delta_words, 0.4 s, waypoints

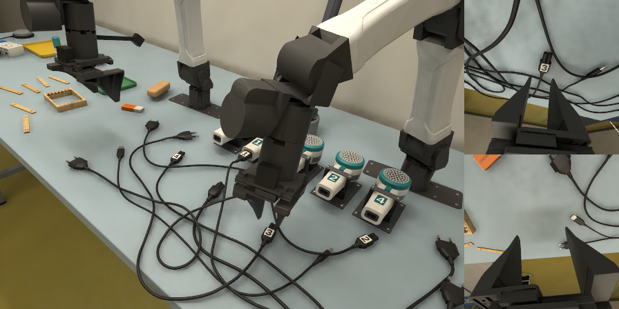R -276 310 698, -5 100 -6, 83 0 -56, 75. L 86 371 379, -13 96 -26, 89 0 -45, 32. Camera 1269, 3 55 83, 100 -6 0

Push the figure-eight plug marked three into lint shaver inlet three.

R right 0 tipaway 0 L down 34 near 4 tipaway 0
